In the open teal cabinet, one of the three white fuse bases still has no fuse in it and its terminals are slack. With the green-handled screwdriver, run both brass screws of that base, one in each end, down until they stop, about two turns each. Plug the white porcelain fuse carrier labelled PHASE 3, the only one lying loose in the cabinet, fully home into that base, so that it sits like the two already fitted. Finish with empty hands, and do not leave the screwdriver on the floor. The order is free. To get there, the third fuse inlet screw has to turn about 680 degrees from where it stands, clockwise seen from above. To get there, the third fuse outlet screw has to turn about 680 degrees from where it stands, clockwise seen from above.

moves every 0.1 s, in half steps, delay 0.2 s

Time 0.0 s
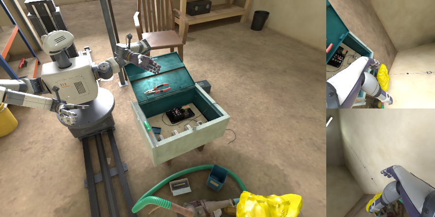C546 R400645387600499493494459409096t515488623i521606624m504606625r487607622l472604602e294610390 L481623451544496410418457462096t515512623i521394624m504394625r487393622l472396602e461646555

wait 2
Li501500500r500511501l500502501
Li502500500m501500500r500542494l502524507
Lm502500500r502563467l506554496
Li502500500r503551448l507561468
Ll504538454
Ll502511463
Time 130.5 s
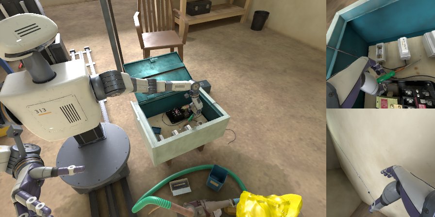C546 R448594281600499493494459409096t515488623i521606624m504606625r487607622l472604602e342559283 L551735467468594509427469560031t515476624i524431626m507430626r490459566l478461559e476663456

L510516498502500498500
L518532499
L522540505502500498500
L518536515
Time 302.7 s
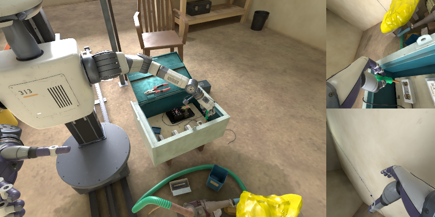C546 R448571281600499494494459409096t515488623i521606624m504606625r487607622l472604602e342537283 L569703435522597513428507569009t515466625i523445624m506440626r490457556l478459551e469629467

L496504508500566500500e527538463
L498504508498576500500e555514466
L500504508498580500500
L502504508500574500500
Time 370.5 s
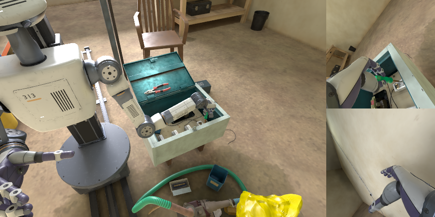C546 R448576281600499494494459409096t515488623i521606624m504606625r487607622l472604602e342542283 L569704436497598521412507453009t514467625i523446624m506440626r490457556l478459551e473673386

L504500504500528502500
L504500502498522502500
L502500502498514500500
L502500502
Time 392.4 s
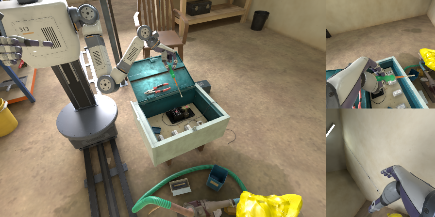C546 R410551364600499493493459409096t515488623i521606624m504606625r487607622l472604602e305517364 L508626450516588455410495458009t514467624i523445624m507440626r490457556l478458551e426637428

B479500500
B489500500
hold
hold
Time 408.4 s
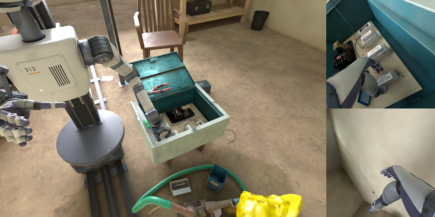C546 R433571314600499493493459409096t515488623i521606624m504606625r487607622l472604602e326537317 L495743416478596481412472461045t515483624i523423625m507423625r490459566l479461560e445655481

L498506500
hold
hold
Lt500495500i500505500m500505500
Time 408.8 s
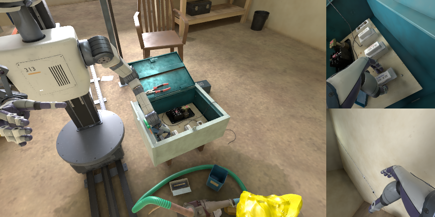C546 R433571314600499493493459409096t515488623i521606624m504606625r487607622l472604602e326537317 L495746415478596481412472461045t515483624i523423625m507423625r490459566l479461560e444657479

hold
Li500505500m500505500
Lt500496500i500505500m500505500
Lt500496500i500505500m500505500
Li500505500m500505500
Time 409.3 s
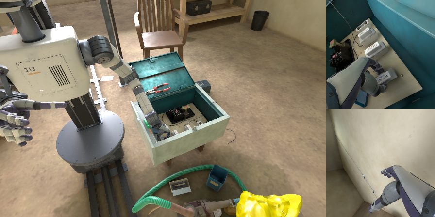C546 R433571314600499493493459409096t515488623i521606624m504606625r487607622l472604602e326537317 L495746415478596481412472461035t515479624i523428625m507428625r490459566l479461560e444657479

Lt500496500i500506500m500505500
Lt500501500i500503500m500501500
Lt500494499i500503499m500503499l500500499
Lt501486497i499505498m499505498r500500497l500500497
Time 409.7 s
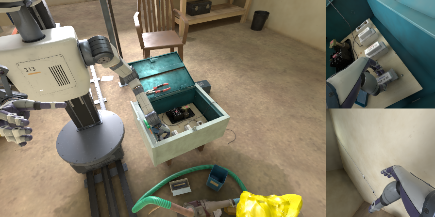C546 R433571314600499493493459409096t515488623i521606624m504606625r487607622l472604602e326537317 L495746415479596481412472461028t515477625i524434626m507433626r490459566l479461560e444657479

Lt502481495i499507498m499507497
Lm499508497r500500497
Li499506498m500510496r500500497l501499498
Lt501488497m500511496l501499498
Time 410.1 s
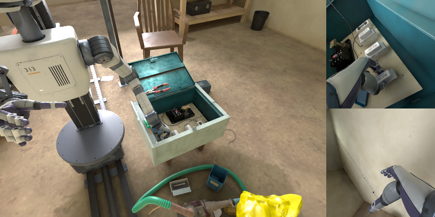C546 R432571314600499493493459409096t515488623i521606624m504606625r487607622l472604602e326537317 L495746415479596481412473461020t515470623i523437625m506433625r490459563l479461557e444657479

Lr500500497l501499498
Lr500500497l500500498
hold
L502484500t500488497i500505499r500499497l500500498
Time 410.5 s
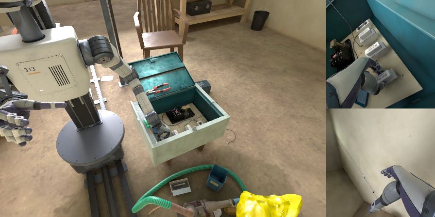C546 R432571314600499493493459409096t515488623i521606624m504606625r487607622l472604602e326537317 L495746415479596481412473461020t515470623i523438624m506434625r490459560l479459555e444657479

L506454502e511482522
L512426504e515472530
L512416504r500499499l500499499e515468532
L522426507500500498500e519472525
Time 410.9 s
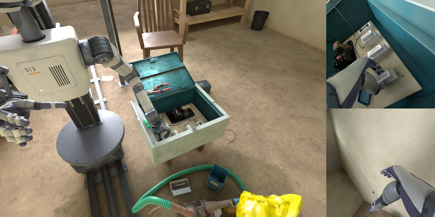C546 R433571314600499493493459409096t515488623i521606624m504606625r487607622l472604602e326537317 L496740416479596481412473460020t515471623i523438625m506434625r490459557l479459552e445655481

L538442511502498496500
L562460518504498492500
L581476524504500488500
L595486527506500486500e542486495
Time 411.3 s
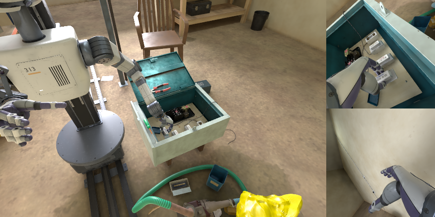C546 R433571314600499493493459409096t515488623i521606624m504606625r487607622l472604602e326537317 L502726418481596482412475459020t515471623i523438625m506434625r490458557l478459552e448650486

L599492529506498486500e544488491
L601492529506498484500e542490489
L597492531506500484500e538494487
L577492522506500486500e530494489
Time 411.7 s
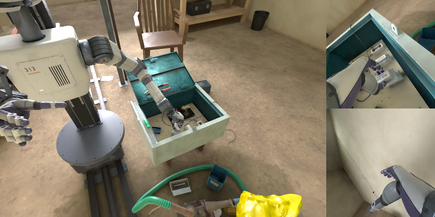C546 R433571314600499493493459409096t515488623i521606624m504606625r487607622l472604602e326537317 L524723425491599486410486458020t515471623i523438625m506434625r490458557l478458552e458646485

L538496511
hold
L500500500
hold
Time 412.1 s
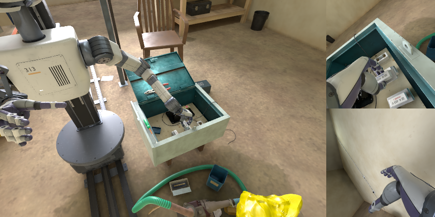C546 R433571314600499493493459409096t515488623i521606624m504606625r487607622l472604602e326537317 L535722428497599489410493458020t515471623i523438625m506434625r490458557l478458552e462646484

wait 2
L536500517
L571502532
L591502539
L587502539e547482483
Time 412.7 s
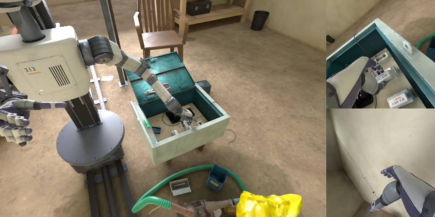C546 R432571314600499493493459409096t515488623i521606624m504606625r487607622l472604602e326537317 L539723430498599489410493458020t515471623i523438625m506434625r490458557l478458552e466645482

L589500539e549482479
L587502539e547484473
L575510534
L561518528
